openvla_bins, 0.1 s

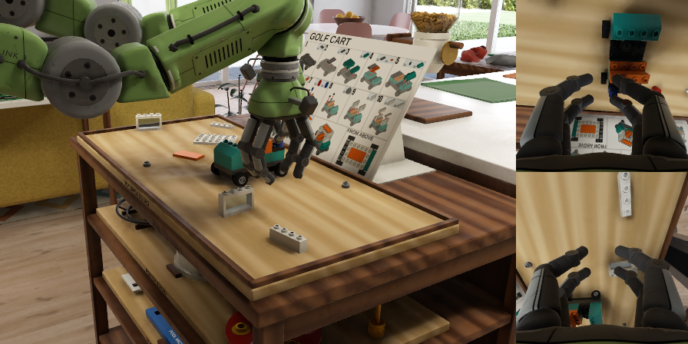R 31 -3 912, -1 94 34, -84 17 -51, 38, tips 19 -27 147, 18 27 146, -18 27 147, -18 -27 146. L 41 -78 1087, -2 94 33, -59 -28 76, 26, tips 18 21 147, 18 -21 147, -18 -21 147, -18 21 146. Base. Camera 404, 1 -94 -34

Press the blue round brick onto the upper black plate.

128 128 128 128 128 128 77 128 128 128 128 128 128 128 128 128 128 128 128 128 127 127 128 128 128 55 128 128 128 128 128 128 128 128 128 128 128 128 128 128 128
